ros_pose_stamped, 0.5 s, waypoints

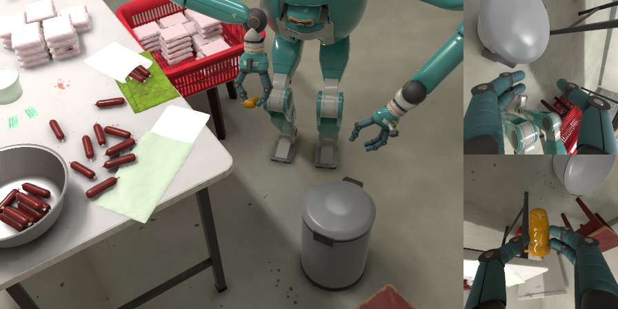R 523 -92 764, 43 3 -90, 10 99 8, 28, tips 0 -24 145, 12 19 146, -12 21 147. L 449 241 562, 24 -57 -78, 22 -76 62, 50, tips 0 35 145, 12 -33 146, -12 -33 146. Camera 1682 236 1848, -63 -23 -74, -25 96 -8
right_pose: {position: {x: 0.5235, y: -0.0921, z: 0.7642}, orientation: {x: 0.059, y: 0.973, z: 0.028, w: 0.219}}
right_gripper: {position: 0.0277}
right_thumb: {thumb_x: 0.0000, thumb_y: -0.0244, thumb_z: 0.1450}
right_index: {index_x: 0.0115, index_y: 0.0193, index_z: 0.1462}
right_middle: {middle_x: -0.0115, middle_y: 0.0214, middle_z: 0.1468}
left_pose: {position: {x: 0.4492, y: 0.2414, z: 0.5625}, orientation: {x: 0.934, y: 0.144, z: 0.079, w: 0.318}}
left_gripper: {position: 0.0503}
left_thumb: {thumb_x: 0.0000, thumb_y: 0.0349, thumb_z: 0.1451}
left_index: {index_x: 0.0115, index_y: -0.0325, index_z: 0.1461}
left_middle: {middle_x: -0.0115, middle_y: -0.0325, middle_z: 0.1461}

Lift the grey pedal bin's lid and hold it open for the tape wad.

right_pose: {position: {x: 0.5044, y: -0.0193, z: 0.5980}, orientation: {x: -0.066, y: 0.961, z: 0.036, w: 0.268}}
right_gripper: {position: 0.0128}
right_thumb: {thumb_x: 0.0000, thumb_y: -0.0114, thumb_z: 0.1406}
right_index: {index_x: 0.0115, index_y: 0.0108, index_z: 0.1431}
right_middle: {middle_x: -0.0115, middle_y: 0.0107, middle_z: 0.1431}
left_pose: {position: {x: 0.4206, y: 0.2815, z: 0.3915}, orientation: {x: 0.841, y: 0.214, z: 0.121, w: 0.481}}
left_gripper: {position: 0.0535}
left_thumb: {thumb_x: 0.0000, thumb_y: 0.0362, thumb_z: 0.1453}
left_index: {index_x: 0.0115, index_y: -0.0347, index_z: 0.1463}
left_middle: {middle_x: -0.0115, middle_y: -0.0347, middle_z: 0.1463}
